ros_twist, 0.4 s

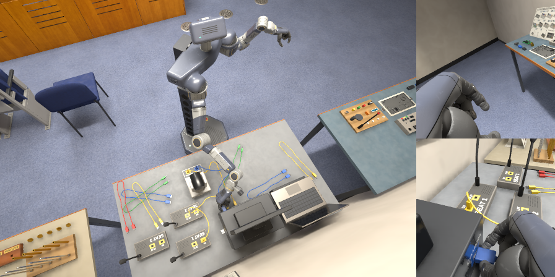R 521 -682 127, 43 -39 -82, -64 -77 3, 2, tips 9 39 121, 15 68 126, 6 45 63, -10 43 55, -22 42 51. L 410 469 429, 47 3 -88, -61 -72 -34, 19, tips 15 -23 124, 15 -71 126, 6 -44 74, -10 -40 66, -21 -39 60. Base. Camera 504 -872 1477, -20 38 -90, 89 46 0

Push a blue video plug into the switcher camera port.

right_twist: {linear: {x: 0.000, y: -0.001, z: 0.000}, angular: {x: 0.00, y: 0.00, z: 0.00}}
right_gripper: {position: 0.003}
right_thumb: {thumb_x: -0.020, thumb_y: -0.075, thumb_z: 0.035}
right_index: {index_x: -0.019, index_y: 0.103, index_z: 0.046}
right_middle: {middle_x: 0.000, middle_y: 0.000, middle_z: 0.000}
right_ring: {ring_x: 0.000, ring_y: 0.000, ring_z: 0.000}
right_little: {little_x: 0.000, little_y: 0.000, little_z: 0.000}
left_twist: {linear: {x: 0.000, y: 0.000, z: 0.000}, angular: {x: 0.00, y: 0.00, z: 0.00}}
left_gripper: {position: 0.019}
left_thumb: {thumb_x: 0.000, thumb_y: 0.000, thumb_z: 0.000}
left_index: {index_x: 0.000, index_y: 0.000, index_z: 0.000}
left_middle: {middle_x: 0.000, middle_y: 0.000, middle_z: 0.000}
left_ring: {ring_x: 0.000, ring_y: 0.000, ring_z: 0.000}
left_little: {little_x: 0.000, little_y: 0.000, little_z: 0.000}
cmd_vel: {linear: {x: 0.000, y: 0.000}, angular: {z: 0.000}}
